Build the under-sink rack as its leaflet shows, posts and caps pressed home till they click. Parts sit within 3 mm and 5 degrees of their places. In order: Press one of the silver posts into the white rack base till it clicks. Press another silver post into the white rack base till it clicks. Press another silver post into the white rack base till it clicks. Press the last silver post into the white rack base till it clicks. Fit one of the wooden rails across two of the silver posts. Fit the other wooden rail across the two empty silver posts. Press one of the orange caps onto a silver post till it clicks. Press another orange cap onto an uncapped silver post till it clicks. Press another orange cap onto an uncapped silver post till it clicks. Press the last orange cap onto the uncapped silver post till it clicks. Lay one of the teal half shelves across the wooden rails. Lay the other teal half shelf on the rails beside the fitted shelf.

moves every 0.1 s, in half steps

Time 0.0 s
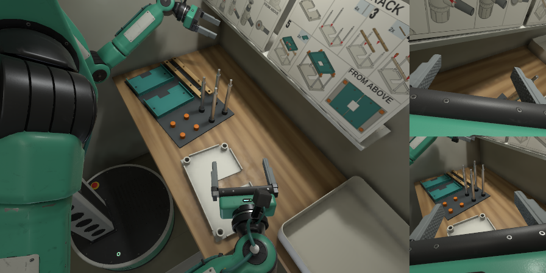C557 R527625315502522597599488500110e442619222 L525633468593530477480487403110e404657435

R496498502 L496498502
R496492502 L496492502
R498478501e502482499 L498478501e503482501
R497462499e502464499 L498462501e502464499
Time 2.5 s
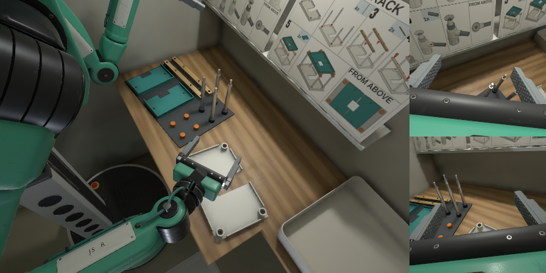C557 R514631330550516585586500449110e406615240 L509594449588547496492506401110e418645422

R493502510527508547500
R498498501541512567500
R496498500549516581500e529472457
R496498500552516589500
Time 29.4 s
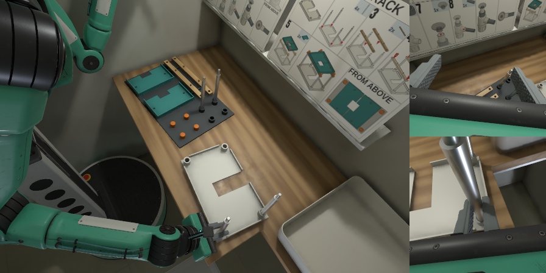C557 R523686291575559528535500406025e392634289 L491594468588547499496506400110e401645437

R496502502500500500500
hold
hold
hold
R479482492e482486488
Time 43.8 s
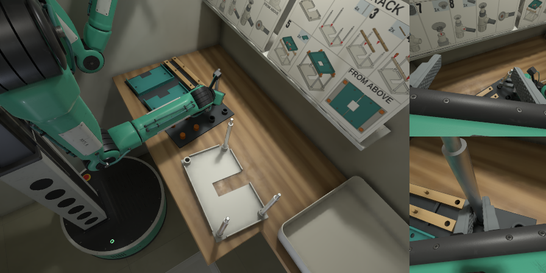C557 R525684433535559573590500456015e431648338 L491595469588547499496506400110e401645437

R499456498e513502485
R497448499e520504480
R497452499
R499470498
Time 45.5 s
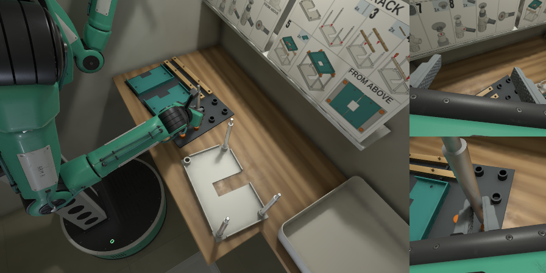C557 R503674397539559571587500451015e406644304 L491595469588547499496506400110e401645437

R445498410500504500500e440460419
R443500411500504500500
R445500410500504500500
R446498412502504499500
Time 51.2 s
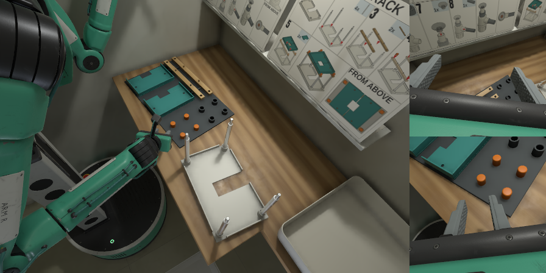C557 R471682379513562577599498484035e404627265 L491595468588547500496506400110e401645437

R500506614496470500500e571572578
R502504613496470500500e577566582
R505504611496470500500e584560587
R510504612496470500500e589552592
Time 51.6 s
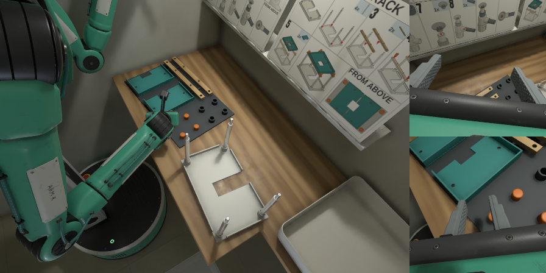C557 R472683403497565576600498506035e420641282 L491595469588547500496506400110e401645437

R513504610496470500500e593544597
R518504610496470500500e594534600
R521502609496470500500
R525502607496472500500
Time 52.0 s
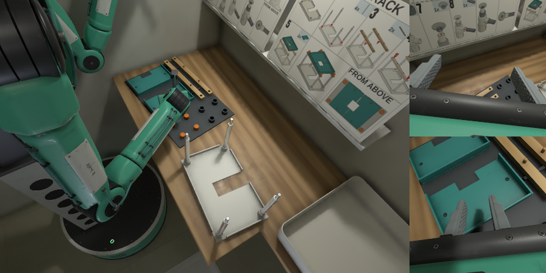C557 R476684427481567572596498527035e439649303 L491595469588547500496506400110e401645437

R528502603496472500500
R530502603496470500500
R532502604497470499500
R532502602497470499500
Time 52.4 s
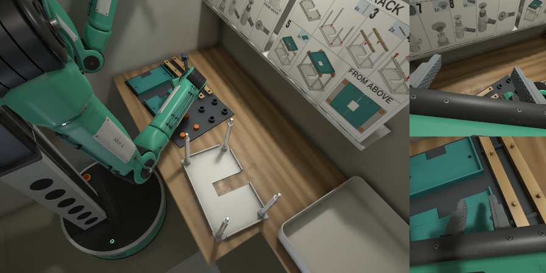C557 R483686449466569564588499548035e458648327 L491595469588547500496506400110e401645437

R529502596496472500500
R525500581497478499500
R518498560497484499500
R509498531
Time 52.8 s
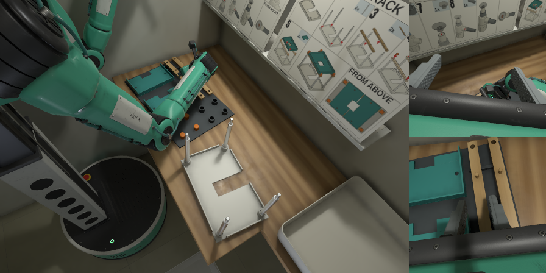C557 R488686464457570556580500560035e470640348 L491595469588547499496506400110e401645437

R502498510500496500500
hold
hold
R493514505
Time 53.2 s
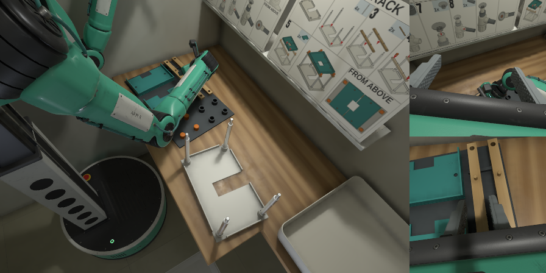C557 R488686465457570556579500561035e471639351 L491595469588547499496506400110e401645437

R490530511
R490536511
R493534505
R497534499
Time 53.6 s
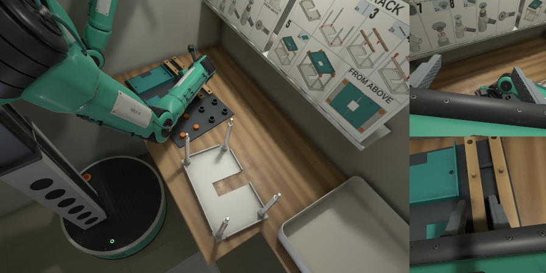C557 R486694467456570556579500561035e470638354 L491595469588547499496506400110e401645437

R499530498
R499518498
hold
hold
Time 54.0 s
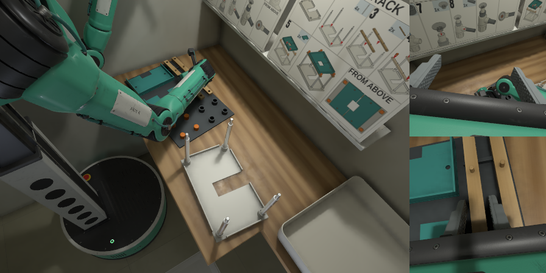C557 R486698467456570556579500561035e469638355 L491595469588547499496506400110e401645437

R499498498499500498465
hold
R499496498
hold
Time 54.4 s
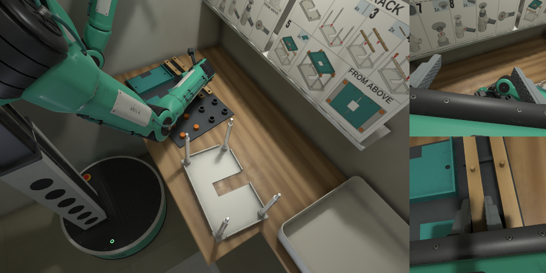C557 R486698467457571556579500561021e469638355 L491595469588547499496506400110e401645437

R499494498
R498476496
R498456496
R497448499
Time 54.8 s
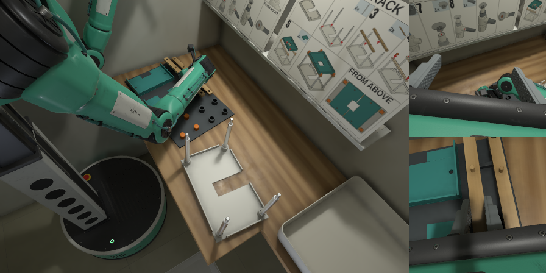C557 R486692467457571556579500561021e469638353 L491595469588547499496506400110e401645437

R497452499e513498494
R499470498
hold
hold
hold
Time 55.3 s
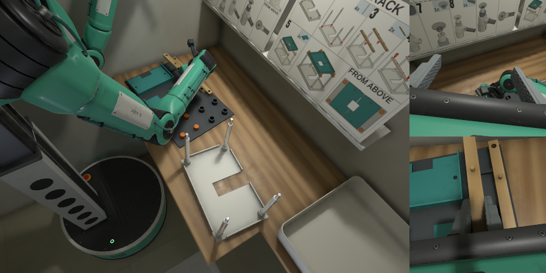C557 R486687467457571556579500561021e471638352 L491595469588547499496506400110e401645437

R500482476
R504466450502502499500
R509452426501504502500
R510446413501506502500
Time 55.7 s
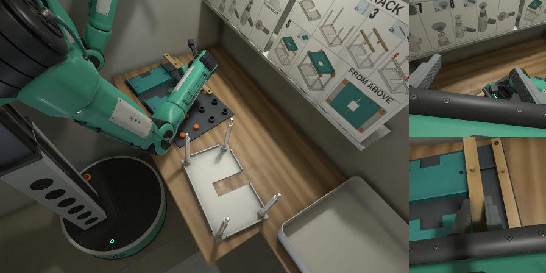C557 R487682458458571557580500560021e470642343 L491595469588547499496506400110e401645437

R511442406
R511442406500504500500
R510440408500506500500
R510442408501506502500
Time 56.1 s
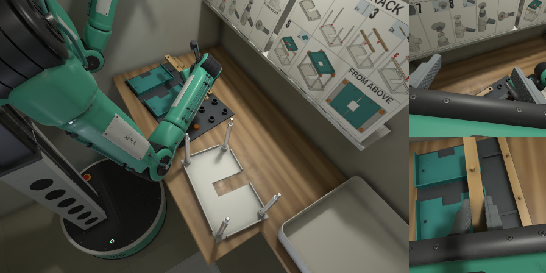C557 R490670439461571559583499556021e469645325 L491595469588547499496506400110e401645437

R513444405501504502500e509498422
R519448404498504501500e513492420
R525454402498504501500
R529458402501504502500
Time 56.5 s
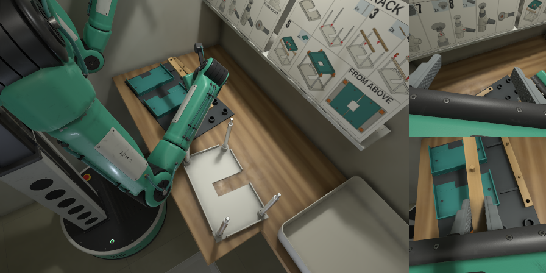C557 R494659419463571560585500553021e470643308 L491595468588547499496506400110e401645437

R533464402501506502500
R538470402500506500500
R544478402500506500500
R549482402500506500500
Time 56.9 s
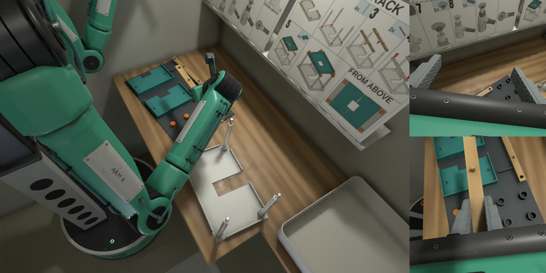C557 R503653399465570562587500549021e471640292 L491595468588547499496506400110e401645437

R550486404
R550488406500504500500
R551488408500506500500
R550488406500506500500
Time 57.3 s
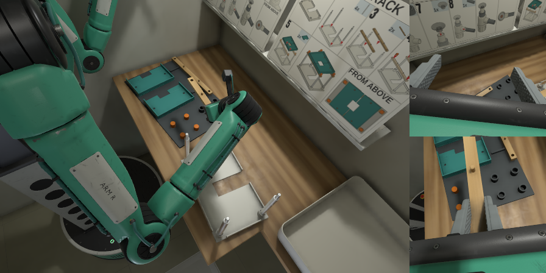C557 R514650379468570564589500545021e471634277 L491595468588547499496506400110e401645437

R550488406498506501500
R550486406498506501500e500472454
R549486408500506500500
R546488412
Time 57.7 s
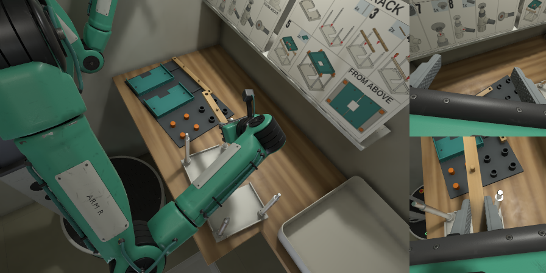C557 R525648359470570565591501541021e470628266 L491595468588547499496506400110e401645437

R539490426499504498500
R529492446
R514494472
hold
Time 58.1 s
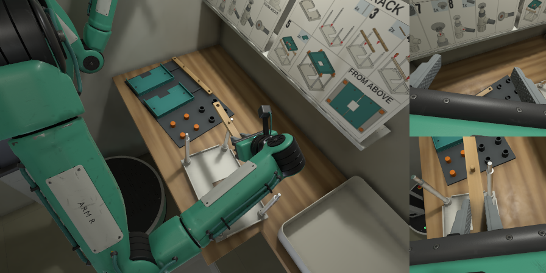C557 R532647347472570565592500540021e471623261 L491595468588547499496506400110e401645437

R498498501
hold
hold
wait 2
R495498502
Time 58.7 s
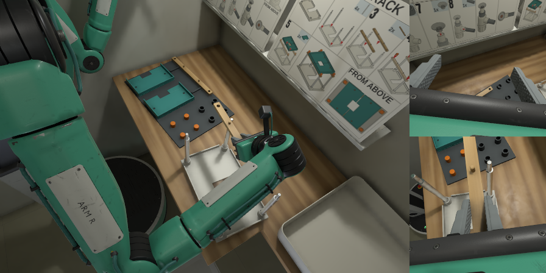C557 R532647347472570565592500540021e471623261 L491595468588547500496506400110e401645437

hold
hold
hold
R511500491
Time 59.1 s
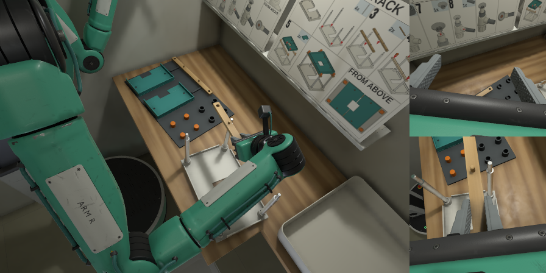C557 R532647347472570565592500540021e471623261 L491595468588547499496506400110e401645437

R526502480
R538504472500502500500
R542506471
R536506473
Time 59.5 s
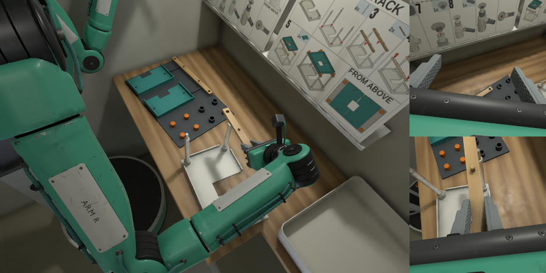C557 R540648341472570566592500539021e474622261 L491595468588547499496506400110e401645437

R528506479
R513510490
R503514497
R498518501
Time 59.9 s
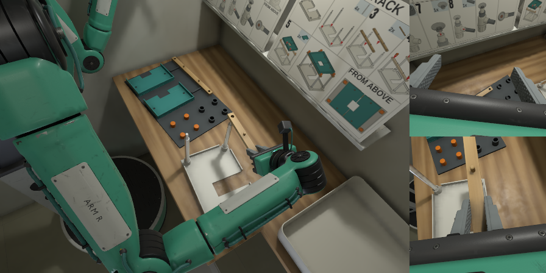C557 R543651339472570566592500539021e476621262 L491595468588547499496506400110e401645437

R496524502
R496530502
R497532499
R498520501
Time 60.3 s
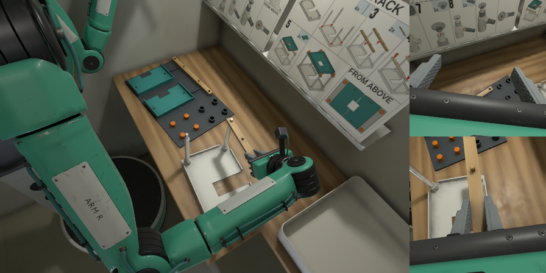C557 R543658339472570566592500539021e475623263 L491595468588547499496506400110e401645437

hold
R496500502
hold
R496500502498500501515
hold
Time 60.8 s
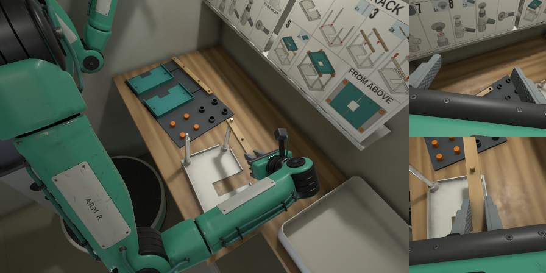C557 R543658339472570566592501539022e475623263 L491595468588547499496506400110e401645437

hold
hold
hold
hold
R498472501
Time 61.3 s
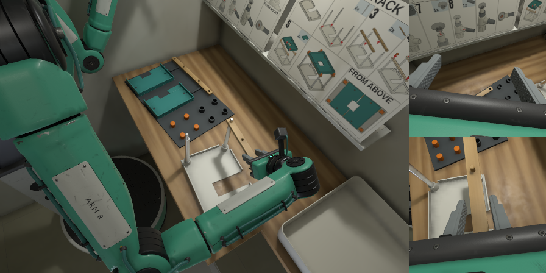C557 R543658339472570565592501539036e475623263 L491595468588547499496506400110e401645437

R496446506
R491438534501498497500
R486448567502496499500
R484464592500496500500e532520549
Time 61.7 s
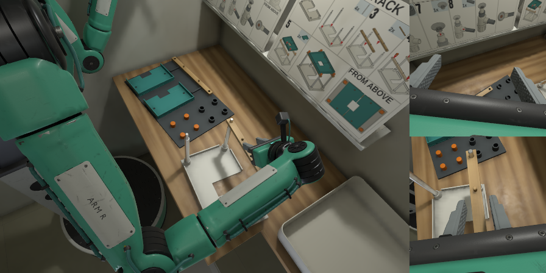C557 R542648346471570565592500540036e478622264 L491594468588547500496506400110e401645437

R484478603500496500500
R482486608500494500500
R481486607
R479490606500496500500
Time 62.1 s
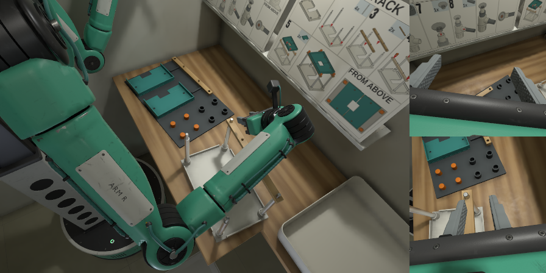C557 R539644368469571564590501544036e485626277 L491595468588547500496506400110e401645437

R477494606502494499500
R474502605502494499500
R472510604500496500500
R468520601500496500500
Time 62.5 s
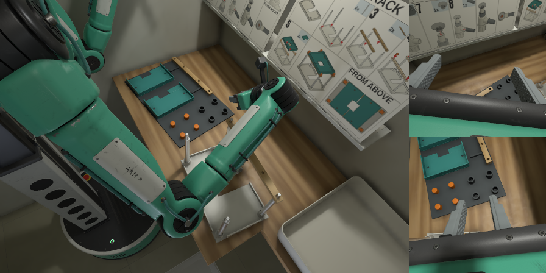C557 R534645390466571562588501547036e490630292 L491595468588547500496506400110e401646437

R465526599502496499500
R460534594502496499500
R459538590499496498500
R458544588499494498500
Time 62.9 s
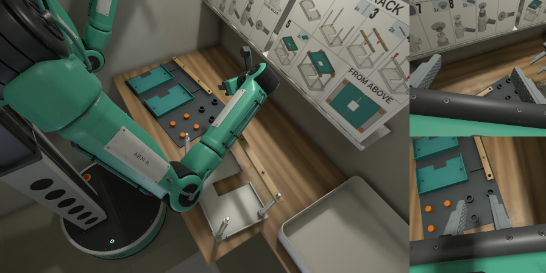C557 R527652410464571561586500550036e489634306 L491595468588547500496506400110e401646437

R458546588
R457546587500496500500
R457544587500496500500
R457546587500494500500
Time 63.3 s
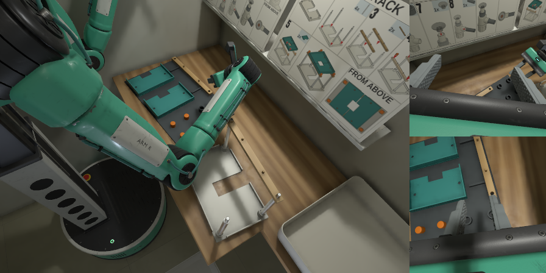C557 R518662429462571560584501553036e487637320 L491595468588547500496506400110e401646437

R457548587
R457546587502496499500
R457546587502496499500
R457546587499496498500
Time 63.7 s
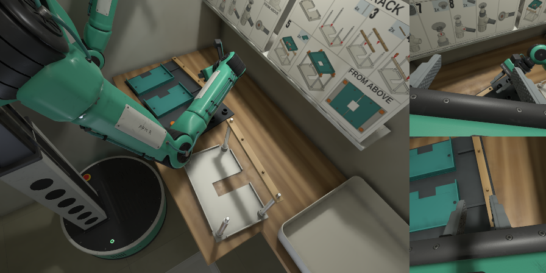C557 R509673447459570559582500557036e483637335 L491595469588547500496506400110e401646437

R457546587499496498500
R458546584500496500500
R461544580500496500500
R466536567501496497500
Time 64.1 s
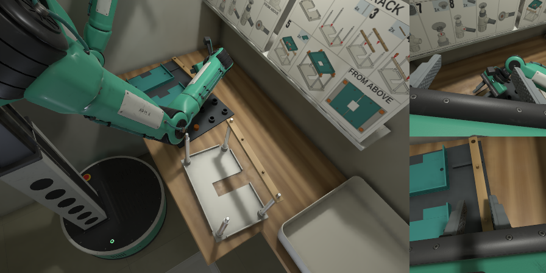C557 R501683465457570557580501560036e480634353 L491595469588547500496506400110e401646437

R473526549
R486512524
R496500506500500500500
hold
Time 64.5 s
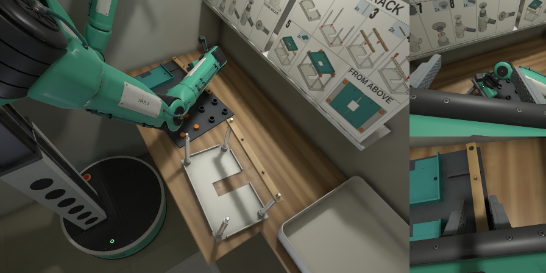C557 R497686472457571556579500561036e478632359 L491595469588547499496506400110e401646437

R499498498
hold
R497500499
R493516503
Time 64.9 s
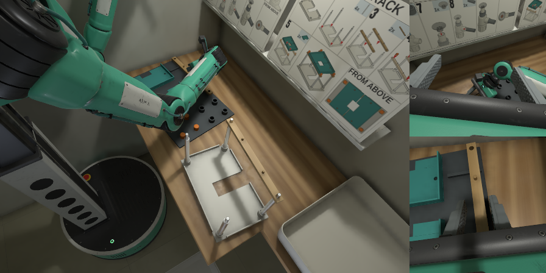C557 R497687472457571556579500561036e478632360 L491595469588547499496506400110e401646437

R489532509
R491540508
R495538504
R496536502
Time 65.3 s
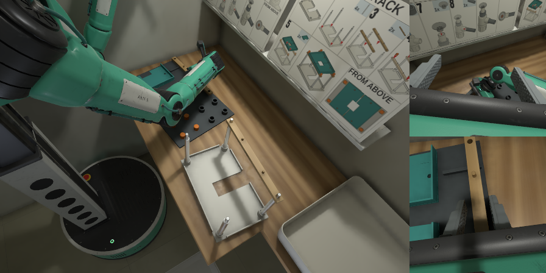C557 R496694474457571556579500561036e477631364 L491595469588547499496506400110e401646437

R497530499
R500518496
hold
R499498498
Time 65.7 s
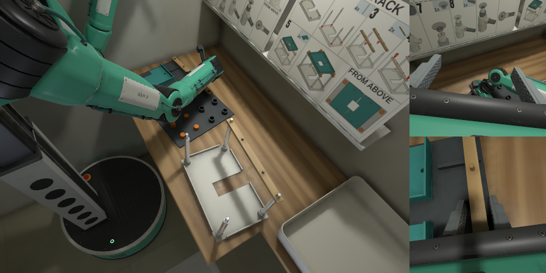C557 R496699474457571556579500561036e476630366 L491595469588547499496506400110e401646437

R497498499500500500464
hold
hold
hold
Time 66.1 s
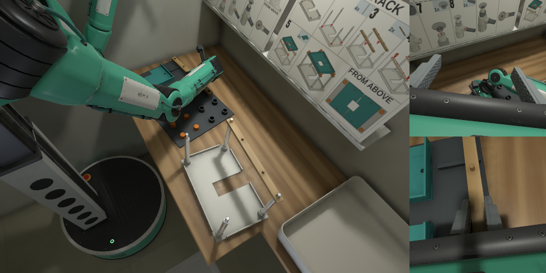C557 R496699474457571556579500561021e476630366 L491595469588547499496506400110e401646437

R499494498
R499474498
R498456496
R498448496
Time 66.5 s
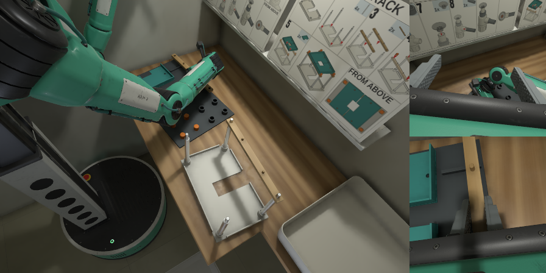C557 R496693474457571556580500561021e476631364 L491595469588547499496506400110e401646437

R498452496
R499470498
R499488498
hold
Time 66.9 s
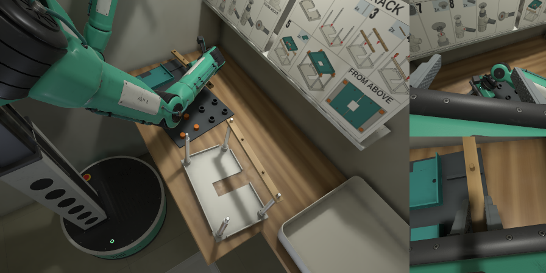C557 R496688474457571556579500561021e477632362 L491595469588547499496506400110e401646437

hold
hold
hold
R498498496
R500498496
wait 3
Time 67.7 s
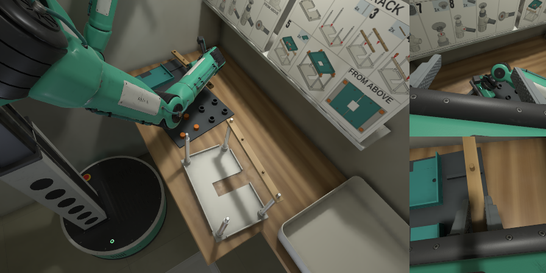C557 R496688474457571556579500561021e477632362 L491595469588547499496506400110e401646437

R497480477e505510472
R495462454500502500500e503524442
R494448431500504500500e498532420
R491438419501504502500
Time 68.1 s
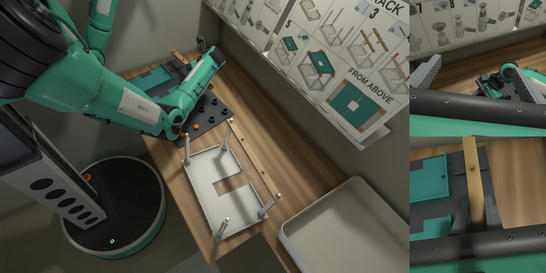C557 R495682466458571557581500559021e477636351 L491595469588547499496506400110e401646437

R492434412501504502500
R494436411501506502500
R495442408
R496448406500504500500
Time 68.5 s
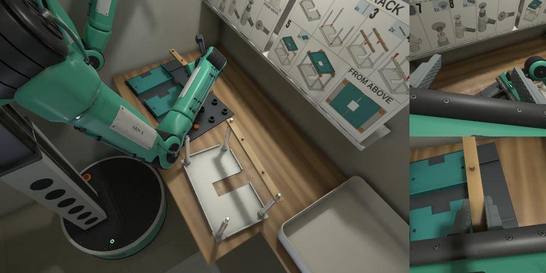C557 R494669448460571559583500556021e475642332 L491595469588547499496506400110e401645437

R501452403500504500500
R502458401501506502500
R505464397
R509470396501504502500
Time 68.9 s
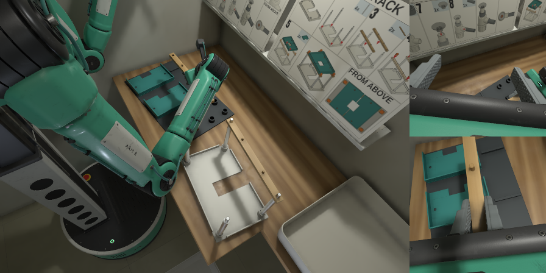C557 R495661427463570560585500553021e473643314 L491595469588547499496506400110e401645437

R511476395500504500500e496490406
R512482394500506500500
R512484394
R512484394500504500500
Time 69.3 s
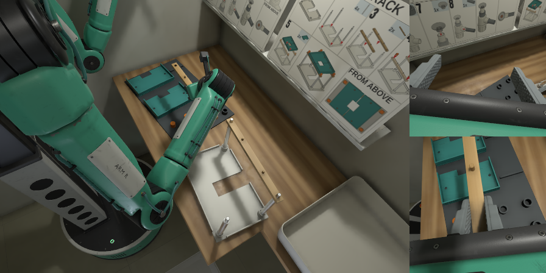C557 R498657405465570562587500549021e471641294 L491595468588547499496506400110e401645437

R513484396500504500500
R513484396498506501500
R513484396498506501500
R513484396500504500500
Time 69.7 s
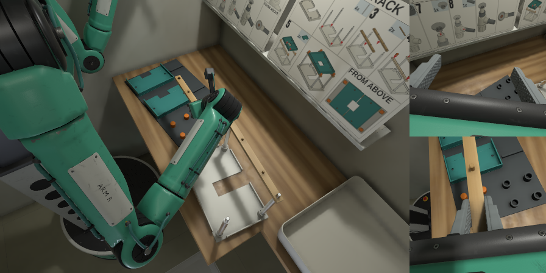C557 R501653383467571563589500546021e466634275 L491595468588547499496506400110e401645437

R513484396500504500500
R511484397500504500500
R511486397500504500500
R511486397500504500500e461456436
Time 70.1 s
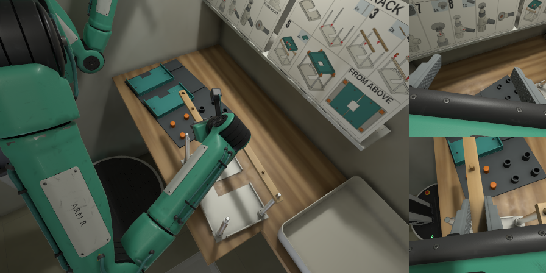C557 R504650361470570565590500543021e460624257 L491595468588547499496506400110e401645437

R512484399500506500500e460458443
R510484404498506501500e463462451
R508488420
R507492440500502500500
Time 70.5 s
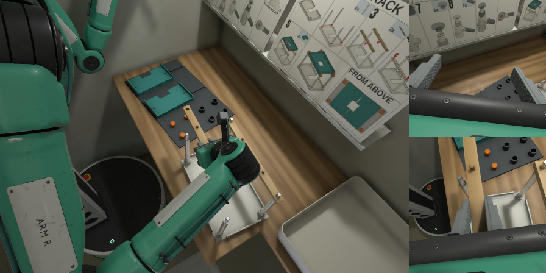C557 R507647341472570565592500539021e451616246 L491595468588547499496506400110e401646437

R503494468
hold
hold
hold
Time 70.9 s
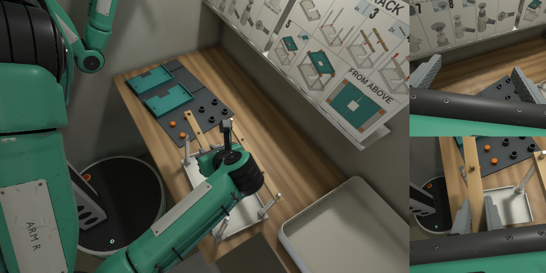C557 R508647337472570566592500539021e450615245 L491595468588547499496506400110e401645437

hold
hold
R496500502
hold
R496498502
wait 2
